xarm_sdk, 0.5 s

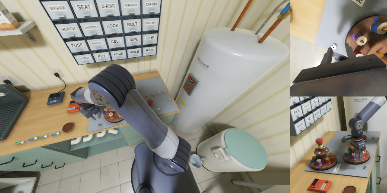R 396 402 90, 0 0 -100, 72 -70 0, 42. Base. Camera 22 146 700, 61 -13 -78, -20 -98 1
arm.set_servo_cartesian([396.3, 402.3, 90.2, 180.0, 0.0, 45.7])
arm.set_gripper_position(324)
base.move(0.0, 0.0, 0.0)

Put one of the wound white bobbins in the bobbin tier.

arm.set_servo_cartesian([358.4, 406.5, 46.5, 180.0, 0.1, 45.2])
